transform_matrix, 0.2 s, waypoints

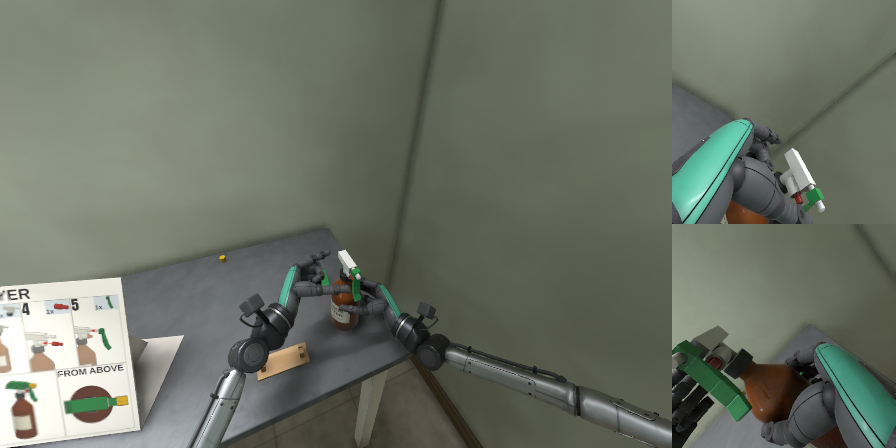R 483 4 968, 13 99 -8, 99 -13 1, 67, tips 15 8 125, 21 90 128, 4 89 125, -12 89 122, -27 88 110. L 461 36 1074, 45 -89 -1, -89 -45 -7, 66, tips 15 8 124, 15 -102 125, 6 -43 75, -10 -40 66, -21 -39 60. Base. Camera 100 7 1444, 82 6 -56, 7 -100 0
right matrix: 0.005 0.991 0.131 0.483 0.085 -0.131 0.988 0.004 0.996 0.006 -0.085 0.968; gripper: 0.067; thumb: 0.015 0.008 0.125; index: 0.021 0.090 0.128; middle: 0.004 0.089 0.125; ring: -0.012 0.089 0.122; little: -0.027 0.088 0.110
left matrix: -0.061 -0.891 0.449 0.461 -0.044 -0.447 -0.893 0.036 0.997 -0.074 -0.012 1.074; gripper: 0.066; thumb: 0.015 0.008 0.124; index: 0.015 -0.102 0.125; middle: 0.006 -0.043 0.075; ring: -0.010 -0.040 0.066; little: -0.021 -0.039 0.060
base: 0.000 0.000 0.000

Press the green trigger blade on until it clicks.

right matrix: 0.007 0.991 0.131 0.483 0.084 -0.131 0.988 0.004 0.996 0.004 -0.084 0.968; gripper: 0.053; thumb: 0.014 0.044 0.118; index: 0.020 0.082 0.128; middle: 0.004 0.069 0.122; ring: -0.012 0.082 0.122; little: -0.028 0.088 0.110
left matrix: -0.060 -0.889 0.453 0.472 -0.039 -0.452 -0.891 0.013 0.997 -0.071 -0.007 1.072; middle: 0.006 -0.043 0.074; ring: -0.010 -0.040 0.065
